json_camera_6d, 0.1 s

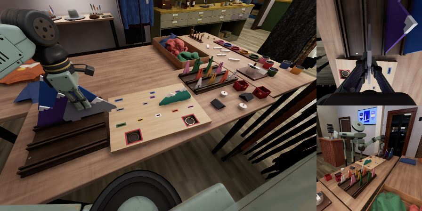R -285 -5 437, -1 69 73, -36 -68 64, 5. Base. Camera 1308, 0 -68 -73
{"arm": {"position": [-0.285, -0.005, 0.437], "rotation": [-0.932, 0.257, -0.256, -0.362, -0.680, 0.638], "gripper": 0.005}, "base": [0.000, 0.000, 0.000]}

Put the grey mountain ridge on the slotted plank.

{"arm": {"position": [-0.237, -0.028, 0.456], "rotation": [-0.938, 0.252, -0.236, -0.346, -0.688, 0.638], "gripper": 0.000}, "base": [0.000, 0.000, 0.000]}
